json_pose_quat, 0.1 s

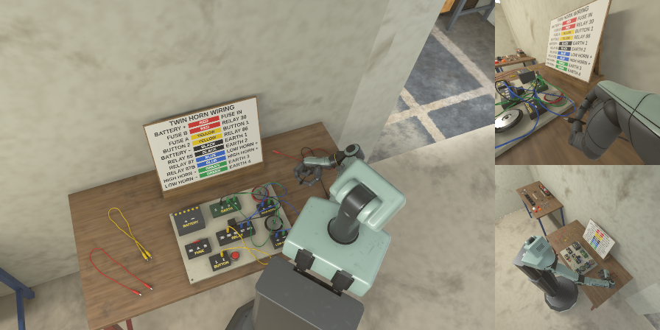R 523 239 71, -63 13 -77, 13 99 6, 0, tips 23 42 128, 25 66 131, 8 54 77, -13 51 69. Base. Camera -411 11 1574, 49 26 -83, 51 -86 3
{"arm": {"position": [0.523, 0.239, 0.071], "rotation": [0.336, -0.052, -0.939, -0.051], "gripper": 0.000, "thumb": [0.023, 0.042, 0.128], "index": [0.025, 0.066, 0.131], "middle": [0.008, 0.054, 0.077], "ring": [-0.013, 0.051, 0.069]}, "base": [0.000, 0.000, 0.000]}

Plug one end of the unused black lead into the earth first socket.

{"arm": {"position": [0.536, 0.243, 0.108], "rotation": [0.421, -0.090, -0.896, -0.107], "thumb": [0.024, 0.046, 0.126], "index": [0.026, 0.062, 0.129], "ring": [-0.013, 0.052, 0.068]}}
